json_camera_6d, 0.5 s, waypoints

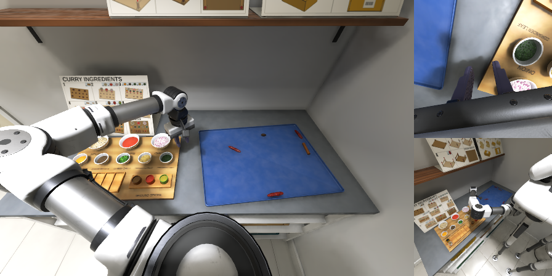R -109 18 663, -1 67 74, -79 45 -42, 33. Base. Head 0 48. Camera 592, 0 -67 -74
{"arm": {"position": [-0.109, 0.018, 0.663], "rotation": [0.610, 0.592, -0.527, -0.793, 0.446, -0.416], "gripper": 0.033}, "base": [0.000, 0.000, 0.000], "head": [0.000, 0.837]}

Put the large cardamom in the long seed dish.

{"arm": {"position": [0.016, -0.008, 0.688], "rotation": [0.056, 0.741, -0.669, -0.998, 0.038, -0.042], "gripper": 0.033}, "base": [0.000, 0.000, 0.000], "head": [-0.002, 0.837]}
